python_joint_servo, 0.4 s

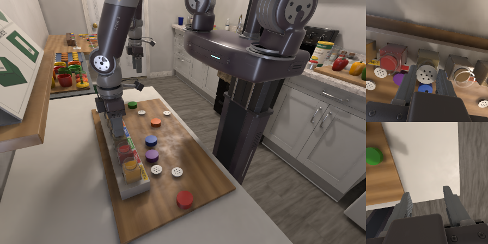R joints 50 31 41 99 0 9 -50, 266 -438 163, 0 0 -100, 0 -100 0, 56. L joints -22 61 11 84 0 24 22, 469 20 129, -1 0 -100, 0 -100 0, 36. Torso joints 873. Base. Camera 525 525 495, -43 -71 -57, -88 47 7
right.servo_j([0.881, 0.539, 0.715, 1.732, -0.005, 0.149, -0.875])
right.gripper.move(0.056)
left.servo_j([-0.390, 1.071, 0.193, 1.465, 0.001, 0.418, 0.391])
left.gripper.move(0.036)
torso.move(0.873)
base.move(0.000, 0.000, 0.000)

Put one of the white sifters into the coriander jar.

right.servo_j([0.880, 0.539, 0.715, 1.732, -0.006, 0.149, -0.874])
left.servo_j([-0.389, 1.077, 0.197, 1.463, 0.001, 0.406, 0.391])
left.gripper.move(0.031)
